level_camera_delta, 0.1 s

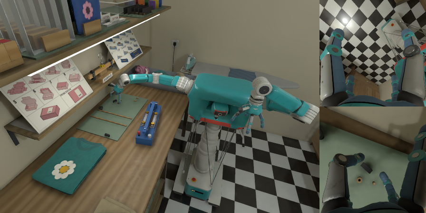R -364 871 1371, -54 82 21, 63 23 74, 47, tips 0 -30 123, 95 0 110, 0 30 123, -94 0 110. L 473 609 731, 0 100 -1, -95 0 32, 126, tips 0 73 123, 73 0 123, 0 -73 123, -73 0 123. Base. Camera 1773, 2 58 81, 100 -4 0

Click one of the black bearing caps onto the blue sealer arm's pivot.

R502508498498501495501t500500500i502500499m500501500r498500498 L500500500 B500500500
